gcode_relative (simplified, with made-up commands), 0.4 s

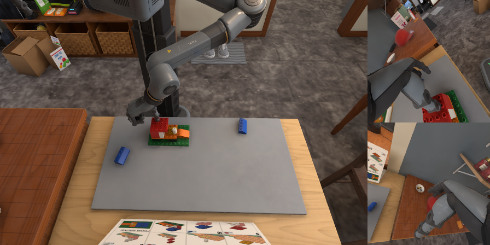R 522 38 477, 0 0 -100, 100 0 0, 96, tips 17 -13 122, 29 106 123, 6 107 125, -18 107 121. L 419 279 101, 0 4 -100, -54 84 3, 55, tips 16 3 123, 28 -92 125, 6 -44 75, -13 -40 67. Base. Camera 768 633 743, -51 -27 -81, -45 89 -2

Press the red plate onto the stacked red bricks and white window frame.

T1 G91 G1 X0.1 Y0.7 Z0.0
T2 G91 G1 X-0.6 Y0.8 Z10.1 A0.0 B0.0 C0.0 S36.5
T2 M100 (thumb) 0.7 -2.9 1.0
